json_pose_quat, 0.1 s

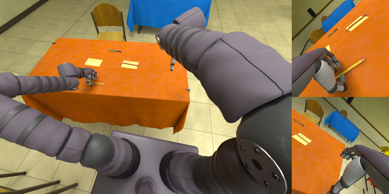R 532 -27 277, 0 0 -100, 100 0 0, 114, tips 15 -24 137, 21 109 141, 4 109 141, -13 110 136, -28 111 118. L 496 483 8, 0 0 -100, -100 0 0, 8, tips 16 -24 122, 16 -60 123, 7 -35 80, -9 -32 70, -22 -32 62. Camera 38 15 696, 51 10 -86, 19 -98 0
{"right": {"position": [0.532, -0.027, 0.277], "rotation": [0.000, 0.707, 0.707, -0.001], "gripper": 0.114, "thumb": [0.015, -0.024, 0.137], "index": [0.021, 0.109, 0.141], "middle": [0.004, 0.109, 0.141], "ring": [-0.013, 0.110, 0.136], "little": [-0.028, 0.111, 0.118]}, "left": {"position": [0.496, 0.483, 0.008], "rotation": [0.001, 0.707, -0.708, 0.000], "gripper": 0.008, "thumb": [0.016, -0.024, 0.122], "index": [0.016, -0.060, 0.123], "middle": [0.007, -0.035, 0.080], "ring": [-0.009, -0.032, 0.070], "little": [-0.022, -0.032, 0.062]}}

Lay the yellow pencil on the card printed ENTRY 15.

{"right": {"rotation": [0.001, 0.707, 0.707, 0.000]}, "left": {"position": [0.497, 0.483, -0.003], "rotation": [0.000, 0.707, -0.708, 0.000], "thumb": [0.015, -0.024, 0.122], "index": [0.016, -0.059, 0.123], "ring": [-0.009, -0.032, 0.071], "little": [-0.022, -0.031, 0.062]}}
